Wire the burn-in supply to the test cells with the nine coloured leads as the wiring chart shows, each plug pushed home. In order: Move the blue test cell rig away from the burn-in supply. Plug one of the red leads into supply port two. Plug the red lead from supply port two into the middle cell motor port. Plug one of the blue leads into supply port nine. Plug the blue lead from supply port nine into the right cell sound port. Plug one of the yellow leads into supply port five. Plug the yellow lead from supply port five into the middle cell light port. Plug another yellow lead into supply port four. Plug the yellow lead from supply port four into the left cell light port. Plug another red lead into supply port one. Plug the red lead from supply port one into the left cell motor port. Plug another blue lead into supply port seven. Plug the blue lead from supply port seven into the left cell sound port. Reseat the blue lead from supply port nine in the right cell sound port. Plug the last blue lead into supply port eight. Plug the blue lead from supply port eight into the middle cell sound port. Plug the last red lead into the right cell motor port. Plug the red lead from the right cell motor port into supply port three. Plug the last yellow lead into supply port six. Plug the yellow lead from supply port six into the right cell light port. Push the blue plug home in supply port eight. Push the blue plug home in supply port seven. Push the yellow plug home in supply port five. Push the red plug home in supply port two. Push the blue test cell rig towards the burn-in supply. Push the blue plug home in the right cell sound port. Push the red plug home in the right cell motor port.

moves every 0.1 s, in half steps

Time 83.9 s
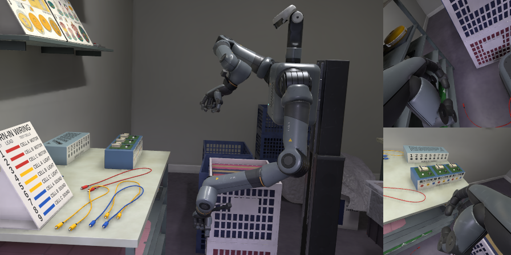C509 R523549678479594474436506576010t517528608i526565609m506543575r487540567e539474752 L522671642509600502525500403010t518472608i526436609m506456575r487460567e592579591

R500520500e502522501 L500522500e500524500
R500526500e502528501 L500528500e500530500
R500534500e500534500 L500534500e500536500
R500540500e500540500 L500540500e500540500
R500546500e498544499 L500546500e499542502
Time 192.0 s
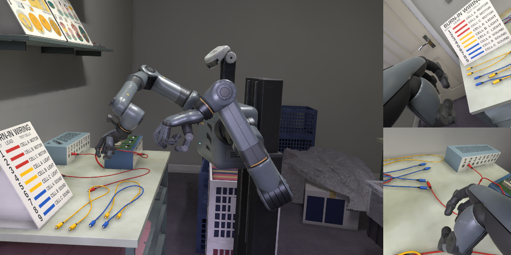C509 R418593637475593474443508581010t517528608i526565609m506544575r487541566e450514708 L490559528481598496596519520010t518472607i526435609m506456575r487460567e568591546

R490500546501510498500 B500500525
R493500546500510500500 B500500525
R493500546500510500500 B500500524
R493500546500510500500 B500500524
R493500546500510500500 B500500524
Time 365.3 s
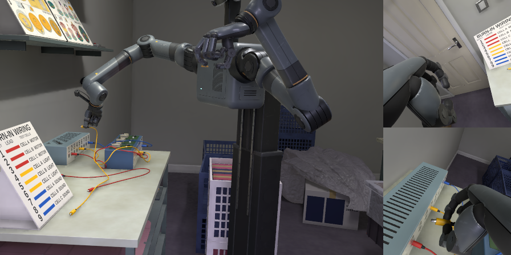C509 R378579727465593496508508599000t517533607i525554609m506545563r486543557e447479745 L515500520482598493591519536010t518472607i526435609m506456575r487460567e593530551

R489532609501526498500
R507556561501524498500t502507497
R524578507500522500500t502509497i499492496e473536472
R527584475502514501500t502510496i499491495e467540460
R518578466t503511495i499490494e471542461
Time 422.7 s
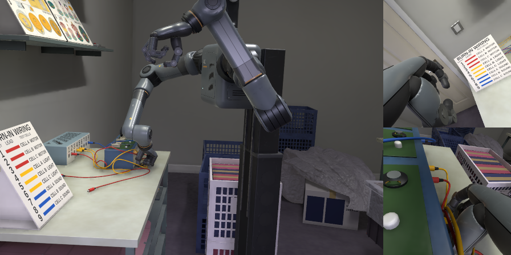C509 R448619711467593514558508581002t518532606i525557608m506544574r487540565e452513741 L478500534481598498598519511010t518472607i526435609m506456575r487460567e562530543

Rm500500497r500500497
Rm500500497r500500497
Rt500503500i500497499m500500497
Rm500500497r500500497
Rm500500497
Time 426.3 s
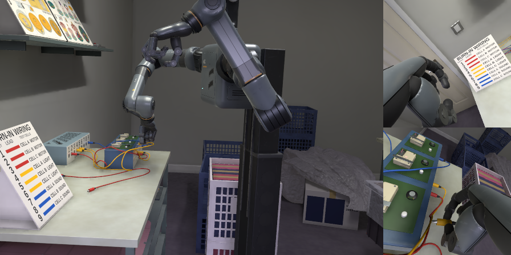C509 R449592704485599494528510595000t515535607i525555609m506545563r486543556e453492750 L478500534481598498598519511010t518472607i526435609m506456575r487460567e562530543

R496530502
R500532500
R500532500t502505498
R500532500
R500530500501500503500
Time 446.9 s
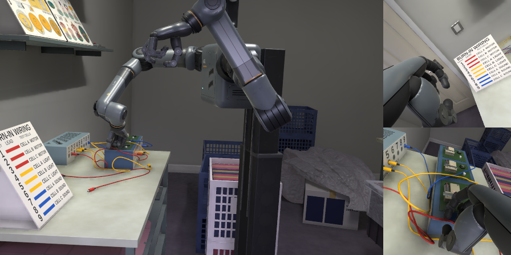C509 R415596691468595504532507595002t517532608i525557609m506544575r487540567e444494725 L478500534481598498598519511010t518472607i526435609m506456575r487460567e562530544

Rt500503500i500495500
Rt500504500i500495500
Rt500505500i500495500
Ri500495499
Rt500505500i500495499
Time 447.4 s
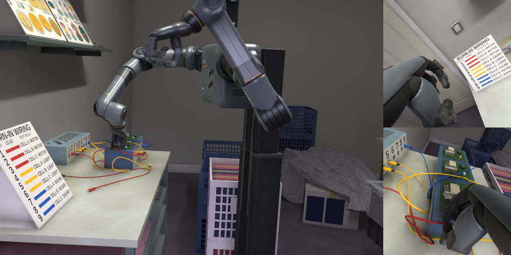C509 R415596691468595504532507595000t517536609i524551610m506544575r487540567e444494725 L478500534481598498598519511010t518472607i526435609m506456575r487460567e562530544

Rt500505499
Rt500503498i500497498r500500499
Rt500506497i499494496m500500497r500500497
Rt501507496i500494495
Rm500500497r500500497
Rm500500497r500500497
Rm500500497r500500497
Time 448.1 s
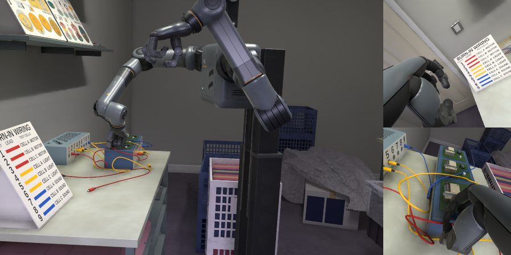C509 R415596691468595504532507595000t518536608i524551609m506544571r487540563e444494725 L478500534481598498598519511010t518472607i526435609m506456575r487460567e562530544

Rt500507497m500500497r500500497
Rm500500497r500500497
R500496500m500500497
R500482500m500500497r500501497
R501464503m500500497
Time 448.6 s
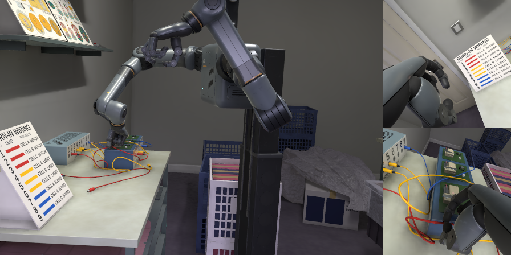C509 R416593691468595504532507595000t518536608i524551609m506544566r487541559e444493726 L478500534481598498598519511010t518472607i526435609m506456575r487460567e562530544

R501458513m500500497r500501498
R500458524500498500500m500501498r500501499
R498468545501496498500m500501498r500501499
R498476564501494496500r500501499
R496480573501494496500
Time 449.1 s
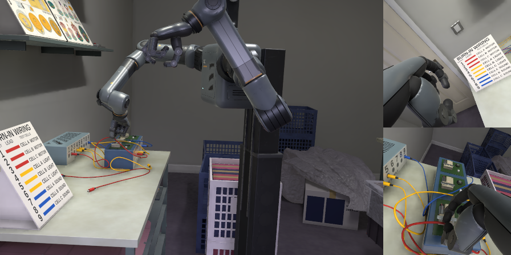C509 R416584702470595503528506596000t515537608i524549609m506545563r486542557e447485736 L478500534481598498598519511010t518472607i526435609m506456575r487460567e562530544

R491482574501494498500
R484488574501492496500i500495497
R486500570501488491500
R480508564501486491500t503505498
R476512556501486491500
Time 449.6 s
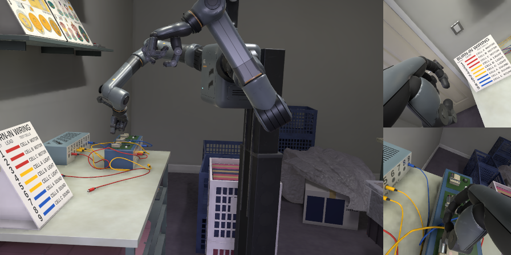C509 R412584720475597500518505598000t515539607i524548608m506545563r486543556e454480749 L478500534481598498598519511010t518472607i526435609m506456575r487460567e562530544

R472518548501486491500t503504498i500499499m500500501r500500501
R466522542502486489500m500500502
R466522528502488489500r500499502
R467522513501492491500t502503499i500499500r500500501
R467522506501494491500t502502499i500499500m500499502r500499502
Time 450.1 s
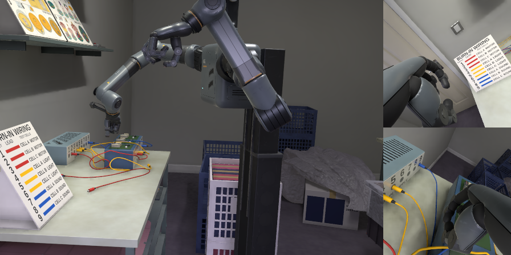C509 R403590728484599499508502600000t516539607i524549608m506545565r487542558e454483750 L478500534481598498598519511010t518472607i526435609m506456575r487460567e562530544

R471520504503494492500m500499503
R483512500i500500499r500499502
Rt501502499m500500502
R502500501500500500500t501501499r500500501
Rr500500501
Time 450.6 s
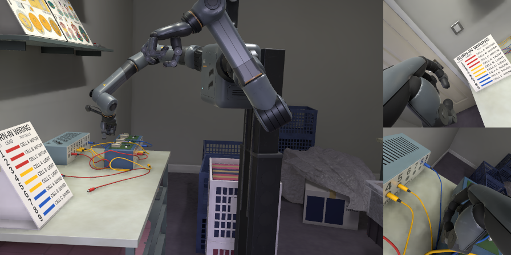C509 R400592728487599500506501600000t516539607i524550608m506544568r487541560e452486747 L478500534481598498598519511010t518472607i526435609m506456575r487460567e562530544

hold
R502496501
R504472501t501497500i501505501m500500502r500500502
R508446498t501490501i502514502m500500505r500499504
R518430488499500502500t501485501i502519501m500500506r500499505e518454517
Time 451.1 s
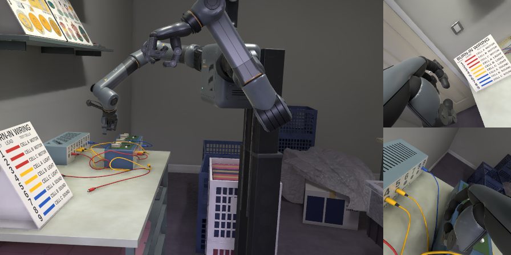C509 R402584728487599500506501600001t517534608i525558609m506544571r487541563e454482749 L478500534481598498598519511010t518472607i526435609m506456575r487460567e562530544

R531430473498496506500t500486500i501516501m500500505r500499504
R549446442497490512500i501509500
R566468414496488517500t500497499i500503500
R574490403496486517500
R573506400495486514500
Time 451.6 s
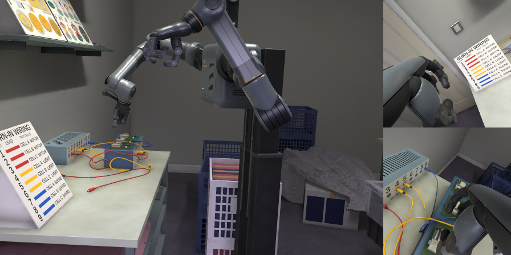C509 R417574708474597494495505600018t517523607i526570609m506544575r487540566e456474750 L478500534481598498598519511010t518472607i526435609m506456575r487460567e562530544

R572522402496486509500
R568528408497488508500e460520434
R553526430497490505500e469520443
R537518453498494503500e480516455
R521510476e490510476
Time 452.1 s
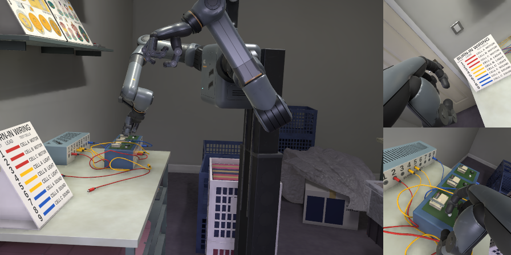C509 R432580689469595490486506599018t517523607i526570609m506544575r487540566e447479735 L478500534481598498598519511010t518472607i526435609m506456575r487460567e562530544

R507502493
hold
hold
hold
hold
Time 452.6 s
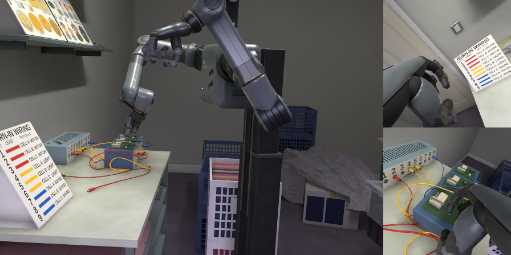C509 R432580689470595489487507599018t517523607i526570609m506544575r487540566e447479734 L478500534481598498598519511010t518472607i526435609m506456575r487460567e562530543

R484514491t500501501
R468530483499504502500t501503500i500497499m500500499
R458538476499506502500t500502500i500498500m500499500
R455540474500506500500m500500499
R461542478500504500500t501504499i500496499m500500498r500501498
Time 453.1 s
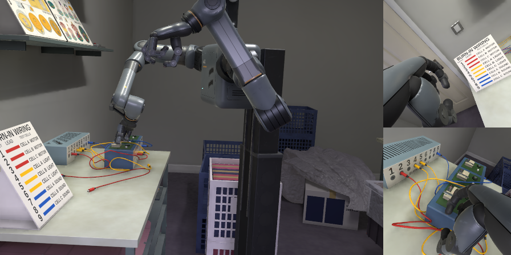C509 R423589684469595491491507599014t517525607i526568609m506544574r487540566e445486728 L478500534481598498598519511010t518472607i526435609m506456575r487460567e562530543

R472542484499504502500t500499500i500499500m500501500r500501500
R484538491t501503499i500496498m500500499r500500499
R494532498t499499501i500501501m500500502r500500501
R499530502t500500501
R500530500m500500501r500500501
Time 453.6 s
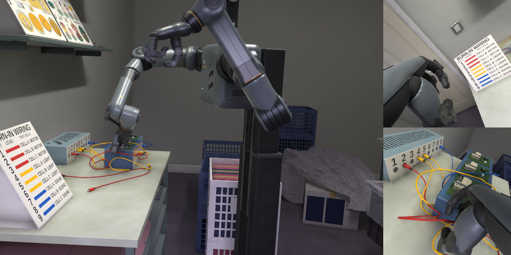C509 R420599682468594491492507599012t517526608i526566609m506544575r487541566e443493723 L478500534481598498598519511010t518472607i526435609m506456575r487460567e562530543

R500528500
R502524501
R502518504t500503499i500498500
Rt500505500i500496501
R500512507 L494498505
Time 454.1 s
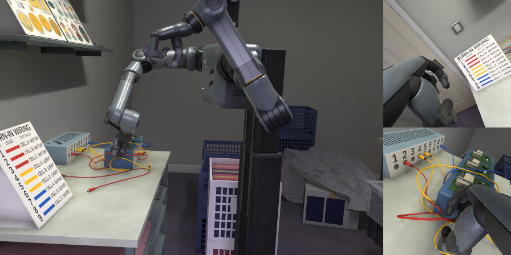C509 R419601681468594492492505600008t518529608i525563609m506544575r487540566e443496721 L479500534481598498598519511010t518472607i526435609m506456575r487460567e562530544

Ri500496500
Rt500502500i500495500
Ri500495500
Rt500502500i500495500
Rt500503500i500495500
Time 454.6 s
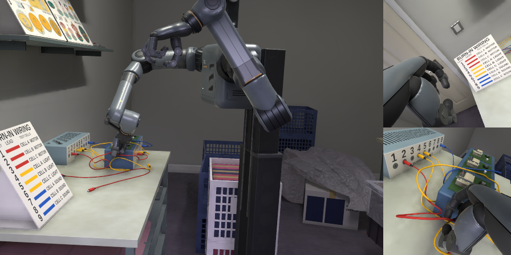C509 R419602682468594492492506600001t518532608i525556609m506544575r487540566e443497721 L478500534481598498598519511010t518472607i526435609m506456575r487460567e562530543

Rt500504500i500495500
R500504500t500504500i500495500 L502500501
Rt500504499i500495499
Rt500504500i500495499 L500500500
Rt500504500i500496499
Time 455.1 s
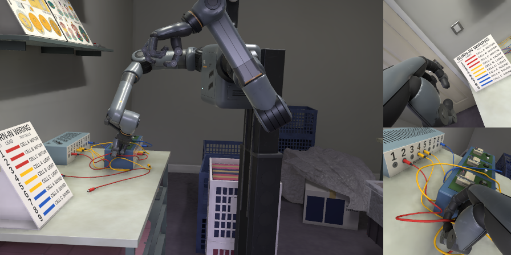C509 R420603682468594491492507599000t518538608i524549609m506544575r487540566e443497721 L478500534481598498598519511010t518472607i526435609m506456575r487460567e562530543

Rt500504500
Rt500505500
Rt500505499
Rt500506499
Rt501506499
Rt501503498i500497498
Rt502506496i500493495m500500498r500500498
R500498500t502510494i499490493m500500497r500500497
R500484500t503511494i499489493m500500497
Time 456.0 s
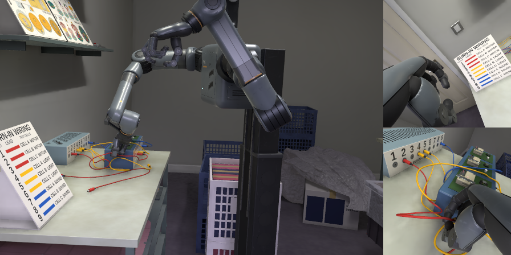C509 R419602682468594491492507599000t516542608i524549609m506544573r487541565e443497721 L478500534481598498598519511010t518472607i526435609m506456575r487460567e562530543

R500464500i499490493m500500497r500500497
R501454503m500500497r500500497
R501452506m500500497
R499454512500502500500m500500497r500500497
R499456523500504500500m500500497 L499500502
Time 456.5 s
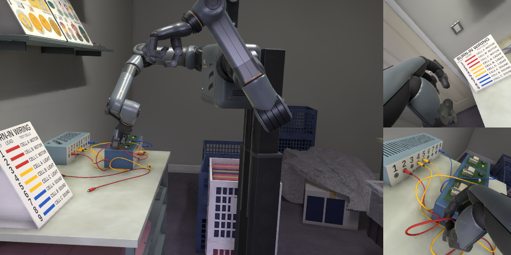C509 R420591683468594491492507599000t515542608i524549609m506544569r487541561e444489726 L478500534481598498598519511010t518472607i526435609m506456575r487460567e562530543

R496460541500506500500m500500497r500501497
R497466554501508498500m500500497
R497472554501510498500m500500497r500501498
R497476547500508500500m500501498r500501498
R496486527
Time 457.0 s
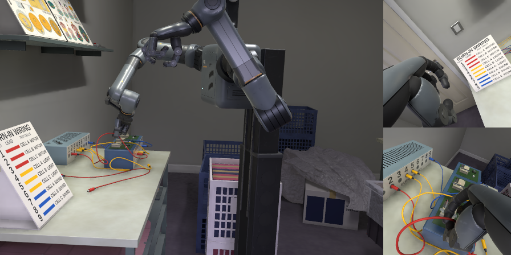C509 R419582696468594493499507600000t515543607i524548609m506544564r487542557e448482738 L478500534481598498598519511010t518472607i526435609m506456575r487460567e562530543

Rm500501499r500501499 L501500498
hold
hold
R524498490
R551498479500502500500
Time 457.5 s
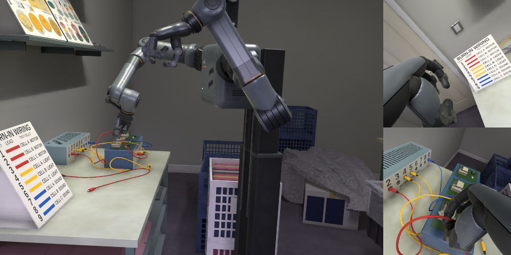C509 R420582696468594493499507600000t515543607i524548609m506545563r486543556e448481738 L478500534481598498598519511010t518472607i526435609m506456575r487460567e562530543

R567498473
R574500473501502498500
R577500487501504498500e493502485
R576500506500508500500e497502493
R566500531500512500500
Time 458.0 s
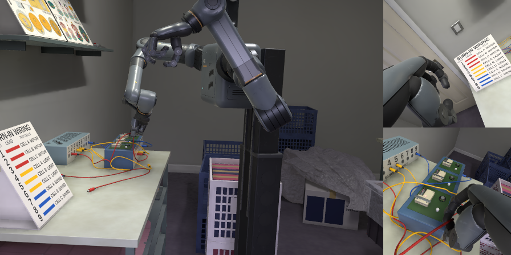C509 R440581692468594495503507600000t515543607i524548609m506545563r486543556e447482734 L478500534481598498598519511010t518472607i526435609m506456575r487460567e562530544

R557502551500514500500
R537502566500512500500
R520502577501512498500 L499498502
R506502579501512498500
R492502579501510498500
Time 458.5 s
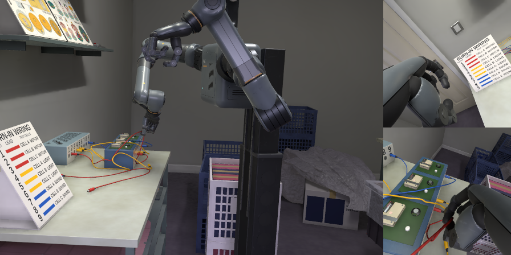C509 R449581710467595499515507599000t515543607i524548608m506545563r486543556e453480748 L478500534481598498598519511010t518472607i526435609m506456575r487460567e562530544

R475500575501510498500
R459500567501508498500 L503500499
R444502554499504497500
R434502537501502496500
R437502525
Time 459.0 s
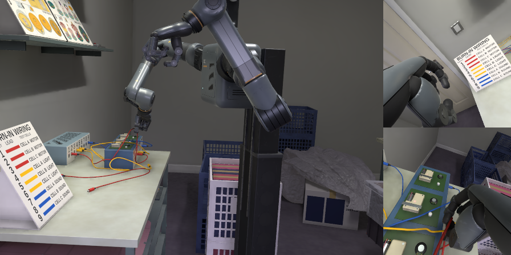C509 R437582726470595500521506598000t514543607i524548608m506545563r486543556e463477759 L479500534481598498598519511010t518472607i526435609m506456575r487460567e562530544

R447500517501500498500
R472500510
R492500504500500500500
hold
L499500502
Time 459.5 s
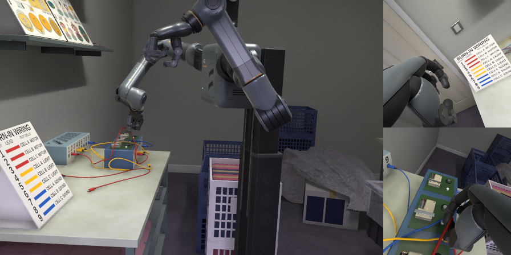C509 R430582728471596501521506598000t514543607i524548608m506545563r486543556e463477759 L478500534481598498598519511010t518472607i526435609m506456575r487460567e562530544

hold
hold
R478500507499498497500
R457500514501494496500e496494492
R444502518502492494500
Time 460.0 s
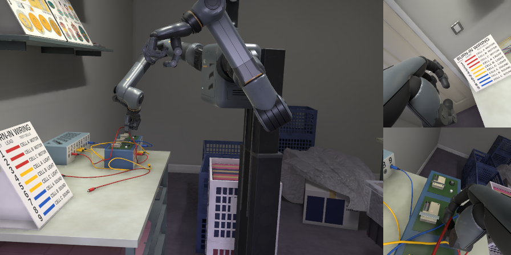C509 R425583730472596500519505598000t514543607i524548608m506545563r486543556e462476759 L478500534481598498598519511010t518472607i526435609m506456575r487460567e562530544

R440502517500492493500
R440504517500492493500
R443504517500492493500
R443508517500492493500
R442514514500492493500
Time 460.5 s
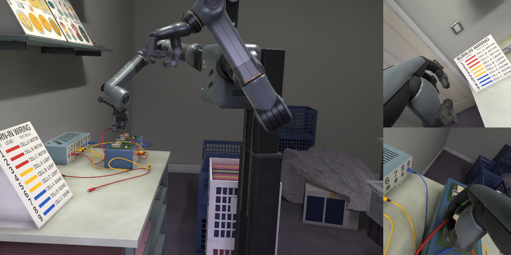C509 R409584734480598499512504599000t514543607i524547608m506545563r486543556e459478756 L478500534481598498598519511010t518472607i526435609m506456575r487460567e562530543

R444522510503494492500
R445526506503494492500 L501500498
R451526505501494491500
R461522505500496493500
R478512504 L499500502
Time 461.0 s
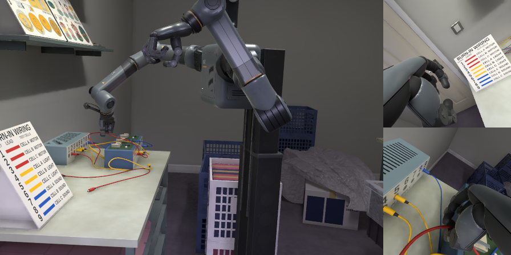C509 R395591736488599500507501600000t514544607i524547608m506545563r486543556e453485749 L478500534481598498598519511010t518472607i526435609m506456575r487460567e562530543

R493504503500498500500
R502500501 L502498501
hold
hold
hold
hold
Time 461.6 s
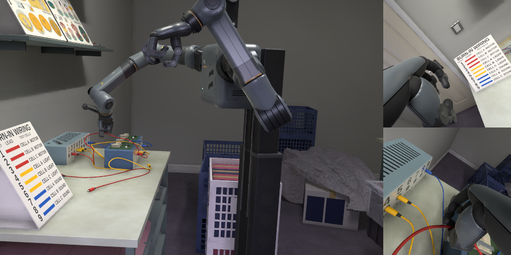C509 R395592736488599500506501600000t514544607i524547608m506545563r486543556e453486748 L478500534481598498598519511010t518472607i526435609m506456575r487460567e562530543

hold
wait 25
R496502519
R493504539
R492506550501500498500
R491506549
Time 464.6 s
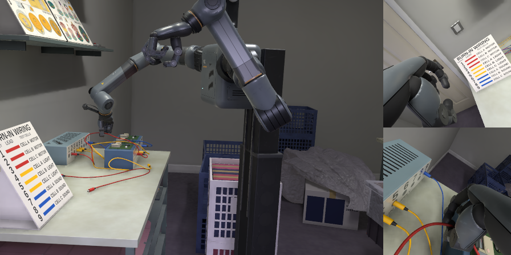C509 R393592743488599500506501600000t514544607i524547608m506545563r486543556e454487750 L478500534481598498598519511010t518472607i526435609m506456575r487460567e562530543

R491506545
R493504539500502500500
R497502522t504501499i500500498m500499503r500499502
Rt502487501i501515501m500498507r500499505
R498500499t501478501i503526502m500499507r500498509
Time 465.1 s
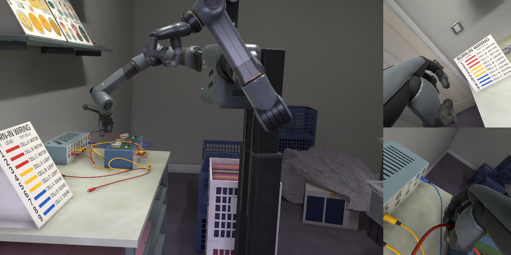C509 R392593751489599500507501600000t514542607i524550608m506544566r487542558e455488752 L478500534481598498598519511010t518472607i526435609m506456575r487460567e562530543

Rt501476501i502522501m500499508
Rt502484501i501515500m500500506r500499505
Rt503492500r500500503
Rt502496499m500501502
R500496500t502498498r500500501
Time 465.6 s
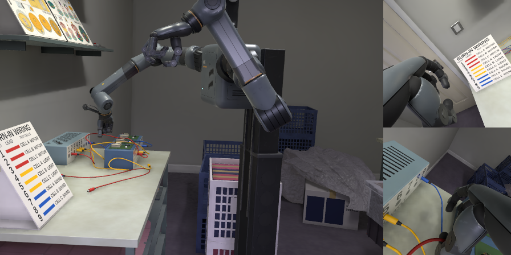C509 R392593751489599500507501600025t517518608i526574609m506543575r487540567e455488752 L478500534481598498598519511010t518472607i526435609m506456575r487460567e562530543

R500476500t501499499
R502454501
R504442501e514460512
R509440494500502500500t500502500i500498500e517462514
R526442476499508504500t499508500i499495500e522462517
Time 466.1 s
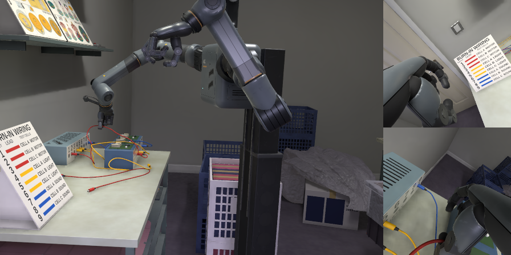C509 R393582750488599500507501600026t518517607i526574609m506544575r487540567e458480755 L478500534481598498598519511010t518472607i526435609m506456575r487460567e562530543

R547446459499514509500t499511500
R568452440499520512500t499505500i499495500
R585458425500528514500i500495500
R597472418500534514500t500499500
R602486417499538512500t500501500 L501500498
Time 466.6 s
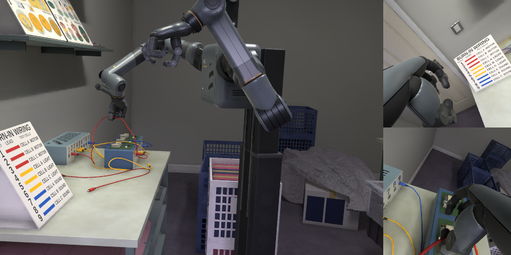C509 R412569734477597503528503596015t517524608i526566609m506544575r487540567e463473759 L478500534481598498598519511010t518472607i526435609m506456575r487460567e562530543

R603502420499542509500t500503500
R606514422500548507500t500501500i500498500 L499500502
R607520425501550506500t501503499i500495499m500500498r500500498e464518461
R606526427502550504500t500500499i500499500m500500499r500500499e462524457
R598546431502550504500t500501500i500501500m500499500r500499500e460540456
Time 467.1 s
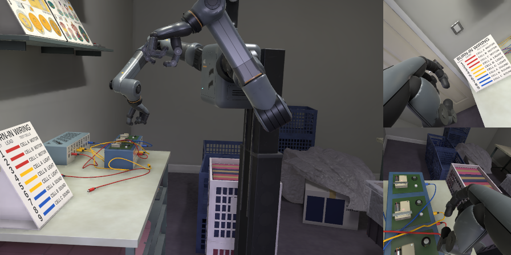C509 R440572714473595516566506575010t518527607i525562608m506544574r487540566e456476751 L478500534481598498598519511010t518472607i526435609m506456575r487460567e562530543

R589570440499552504500i500503501m500500501r500500501e463556458
R568594454499550502500e468570459
R548614469498546499500
R534624482497540501500
R527620489497536501500
